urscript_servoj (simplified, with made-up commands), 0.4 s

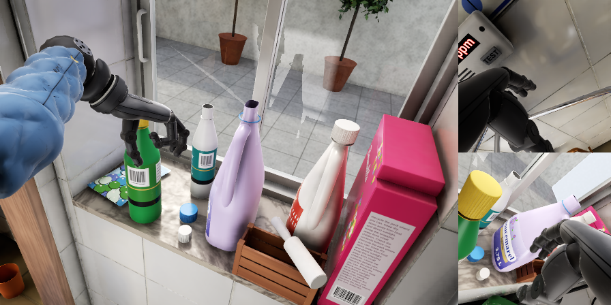R joints -29 80 20 129 34 -82 71, 379 -505 283, -1 -19 -98, 82 -56 10, 57, tips 17 10 123, 27 83 125, 6 83 125, -13 40 66. L joints 84 53 -56 117 67 -99 55, 477 250 477, 0 0 -100, -100 0 0, 96, tips 17 13 122, 29 -106 123, 6 -107 125, -18 -107 121. Torso joints 605. Camera -23 -793 630, 78 28 -56, 40 -91 11
right: servoj([-0.5087, 1.4008, 0.3547, 2.2583, 0.5918, -1.4371, 1.2390])
right: rq_move(104)
right: set_thumb([0.017, 0.010, 0.123])
right: set_index([0.027, 0.083, 0.125])
right: set_middle([0.006, 0.083, 0.125])
right: set_ring([-0.013, 0.040, 0.066])
left: servoj([1.4720, 0.9267, -0.9775, 2.0441, 1.1721, -1.7196, 0.9564])
left: rq_move(0)
left: set_thumb([0.017, 0.013, 0.122])
left: set_index([0.029, -0.106, 0.123])
left: set_middle([0.006, -0.107, 0.125])
left: set_ring([-0.018, -0.107, 0.121])
set_torso([0.605])

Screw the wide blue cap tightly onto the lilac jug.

right: servoj([-0.5460, 1.3746, 0.2584, 2.1280, 0.5170, -1.1285, 1.0360])
right: set_middle([0.006, 0.084, 0.124])
right: set_ring([-0.013, 0.040, 0.067])
left: servoj([1.4715, 0.9255, -0.9785, 2.0430, 1.1706, -1.7189, 0.9558])
